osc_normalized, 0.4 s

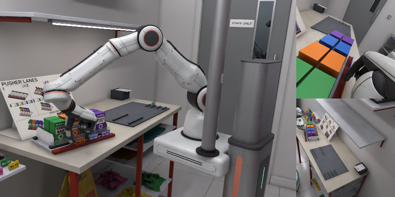R 480 345 49, 18 -9 -98, -4 -100 9, 39, tips 20 25 176, 21 108 178, 9 63 92, -14 60 81, -32 58 73. Base. Camera -496 1086 513, 61 -76 -22, -77 -63 5

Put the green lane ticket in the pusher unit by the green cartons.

[-0.003, 0.001, 0.153, 0.000, 0.000, 0.000, 0.41, 0.006, -0.002, 0.000, 0.000, 0.000, 0.000, 0.000, -0.005, 0.045, 0.001, -0.013, 0.051, 0.008, -0.024, 0.049, 0.000, 0.000, 0.000]
